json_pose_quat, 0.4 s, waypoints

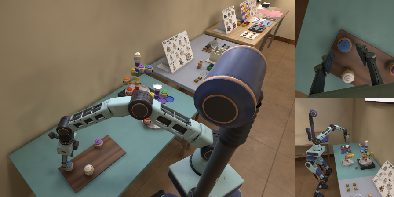R 416 581 97, 10 17 -98, 87 -50 0, 66. Base. Camera -244 498 996, 66 -39 -64, -48 -88 4
{"arm": {"position": [0.416, 0.581, 0.097], "rotation": [0.050, -0.860, -0.499, -0.088], "gripper": 0.066}, "base": [0.000, 0.000, 0.000]}

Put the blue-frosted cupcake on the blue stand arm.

{"arm": {"position": [0.421, 0.589, 0.049], "rotation": [0.051, -0.860, -0.499, -0.091]}}
